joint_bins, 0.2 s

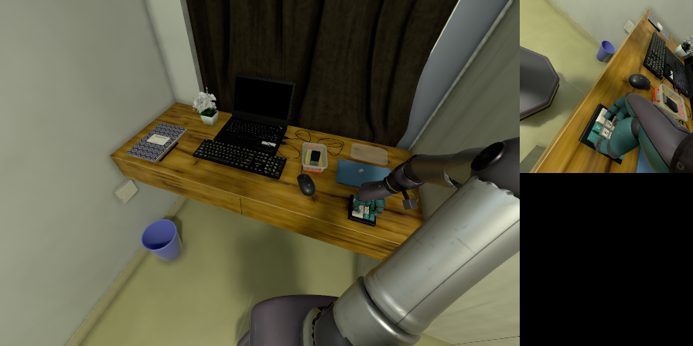R joints 51 37 19 96 14 56 -115, 435 -218 50, -8 -22 -97, 32 92 -23, 25, tips 15 18 124, 15 73 125, 6 43 74, -10 40 66, -22 39 60. Torso joints 560. Base. Camera 20 154 695, 68 1 -73, 1 -100 0

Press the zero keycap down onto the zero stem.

128 129 128 128 128 127 128 69 128 128 128 128 128 128 128 128 128 128 128 128 128 128 128 128 128 128 128
